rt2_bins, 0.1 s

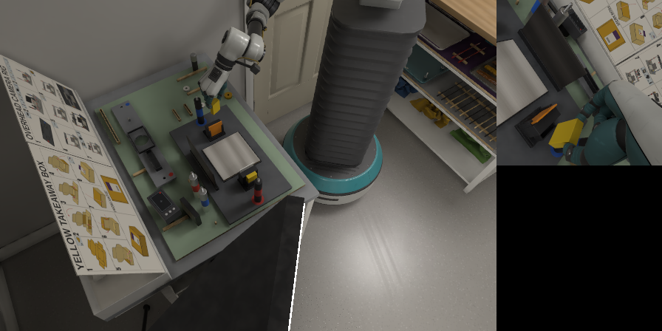R 443 -506 970, -7 -14 -99, 90 -44 0, 17, tips 15 24 124, 15 68 125, 6 45 63, -10 43 56, -22 42 51. Base. Camera 1259 -207 1948, -51 -12 -85, -21 98 -1

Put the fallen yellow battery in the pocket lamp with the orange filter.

0 131 125 130 128 128 114 249 128 128 128 128 128 128 128 128 128 128 128 128 128 128 128 128 128 128
